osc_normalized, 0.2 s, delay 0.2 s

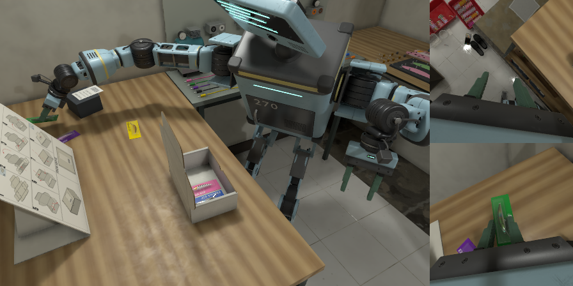R 507 -848 886, 42 -50 -76, -76 -65 0, 27. L 421 314 962, 34 0 -94, -1 -100 0, 54. Base. Camera 1051 232 1550, -68 -37 -63, -47 88 -1

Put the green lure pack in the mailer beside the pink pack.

[-0.042, 0.322, 0.082, 0.015, 0.015, 0.105, 0.58, 0.000, 0.000, 0.000, 0.000, 0.000, 0.000, 0.01, 0.000, 0.000, 0.000]
